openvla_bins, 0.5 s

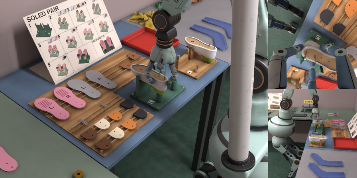R 101 -38 1266, -3 79 62, -76 -42 50, 49, tips 0 -36 146, 28 16 147, -24 14 146. Base. Camera 849, 1 -79 -61

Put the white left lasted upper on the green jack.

128 129 129 128 128 128 96 128 110 133 154 143 140 104 139 139 128 128 128
